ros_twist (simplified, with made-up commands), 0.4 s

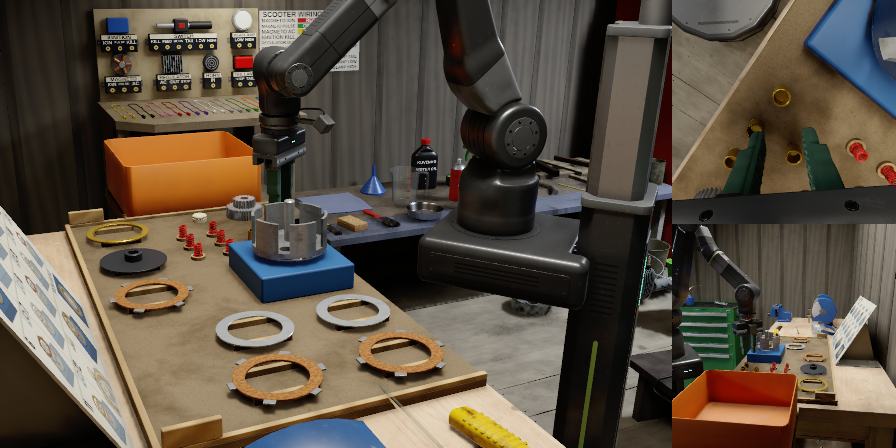R 378 262 972, 0 0 -100, -5 100 0, 31. Base. Camera -251 1359 1357, 41 -86 -32, -90 -43 2

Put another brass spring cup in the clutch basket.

twist: {linear: {x: 0.031, y: -0.071, z: -0.064}, angular: {x: 0.01, y: 0.00, z: 0.11}}
gripper: {position: 0.031}
cmd_vel: {linear: {x: 0.000, y: 0.000}, angular: {z: 0.000}}
